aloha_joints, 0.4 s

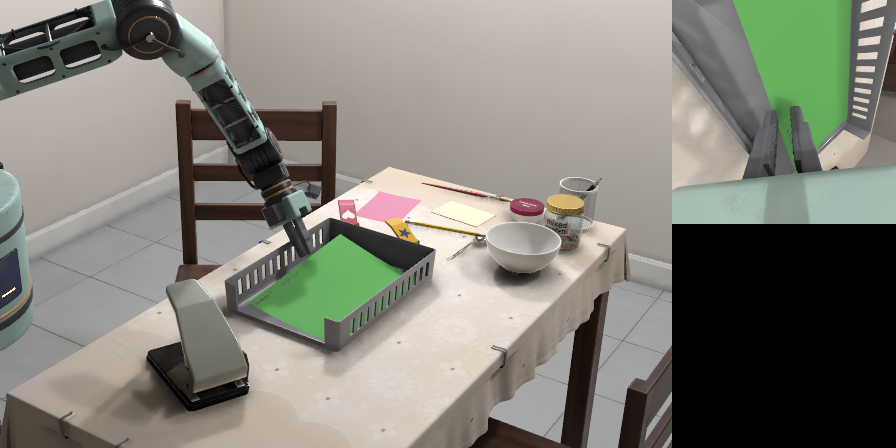R joints -45 66 17 85 95 -44 39, 495 491 44, 57 -6 -82, 81 -9 58, 14. Torso joints 193. Camera 1554 -1029 995, -50 76 -43, 83 56 2
[-0.784, 1.156, 0.304, 1.491, 1.649, -0.770, 0.685, 0.17, 0.193]

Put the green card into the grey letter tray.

[-0.780, 1.020, 0.344, 1.582, 1.706, -0.821, 0.647, 0.17, 0.193]
